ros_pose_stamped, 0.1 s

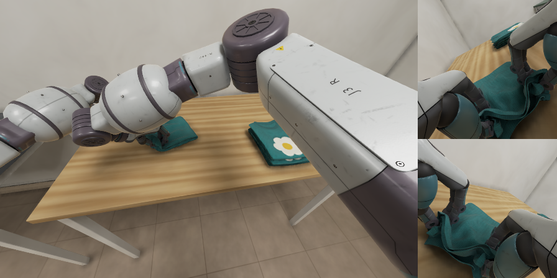R 730 130 824, 19 -13 -97, 51 -83 21, 2, tips 23 52 149, 30 74 153, 6 75 153. L 854 171 823, -7 -20 -98, -13 97 -19, 1, tips 24 -52 150, 30 -74 154, 6 -73 153. Base. Head -10 42. Camera 257 -14 1246, 73 -13 -67, -17 -98 0
right_pose: {position: {x: 0.7296, y: 0.1301, z: 0.8245}, orientation: {x: 0.954, y: 0.275, z: 0.076, w: 0.088}}
right_gripper: {position: 0.0018}
right_thumb: {thumb_x: 0.0234, thumb_y: 0.0519, thumb_z: 0.1493}
right_index: {index_x: 0.0302, index_y: 0.0736, index_z: 0.1531}
right_middle: {middle_x: 0.0057, middle_y: 0.0745, middle_z: 0.1528}
left_pose: {position: {x: 0.8536, y: 0.1705, z: 0.8233}, orientation: {x: 0.062, y: -0.992, z: 0.099, w: 0.041}}
left_gripper: {position: 0.0005}
left_thumb: {thumb_x: 0.0236, thumb_y: -0.0524, thumb_z: 0.1496}
left_index: {index_x: 0.0299, index_y: -0.0741, index_z: 0.1535}
left_middle: {middle_x: 0.0058, middle_y: -0.0726, middle_z: 0.1525}
base: {forward: 0.0000, left: 0.0000, turn_left: 0.000}
head: {pan: -0.174, tilt: 0.733}

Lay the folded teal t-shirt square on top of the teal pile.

right_pose: {position: {x: 0.7307, y: 0.1286, z: 0.8246}, orientation: {x: 0.954, y: 0.275, z: 0.076, w: 0.087}}
right_gripper: {position: 0.0000}
right_thumb: {thumb_x: 0.0254, thumb_y: 0.0728, thumb_z: 0.1403}
right_index: {index_x: 0.0288, index_y: 0.0558, index_z: 0.1470}
right_middle: {middle_x: 0.0067, middle_y: 0.0667, middle_z: 0.1506}
left_pose: {position: {x: 0.8538, y: 0.1687, z: 0.8213}, orientation: {x: 0.062, y: -0.992, z: 0.098, w: 0.042}}
left_gripper: {position: 0.0000}
left_thumb: {thumb_x: 0.0255, thumb_y: -0.0734, thumb_z: 0.1406}
left_index: {index_x: 0.0297, index_y: -0.0552, index_z: 0.1464}
left_middle: {middle_x: 0.0067, middle_y: -0.0664, middle_z: 0.1503}
base: {forward: -0.0001, left: 0.0000, turn_left: 0.000}
